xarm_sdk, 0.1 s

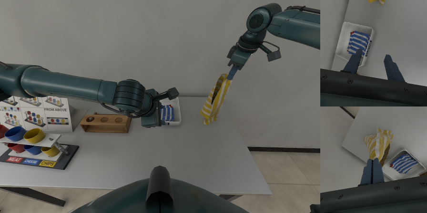R 574 -300 329, 19 -3 -98, -75 64 -17, 2. L 426 -4 247, 48 -34 -80, -87 -7 -49, 51. Base. Head 0 43. Camera 112 0 583, 73 0 -68, 0 -100 0
right.set_servo_cartesian([574.3, -299.9, 328.6, -170.3, 6.0, -129.7])
right.set_gripper_position(12)
left.set_servo_cartesian([426.3, -4.5, 247.2, -148.6, -19.6, -96.7])
left.set_gripper_position(396)
base.move(0.0, 0.0, 0.0)
head.move(-0.1, 43.0)

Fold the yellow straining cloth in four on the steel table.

right.set_servo_cartesian([567.2, -289.2, 345.1, -168.6, 4.5, -121.0])
right.set_gripper_position(0)
left.set_servo_cartesian([424.3, -13.3, 246.8, -150.5, -24.0, -92.6])
left.set_gripper_position(419)
base.move(0.1, -0.1, 0.0)
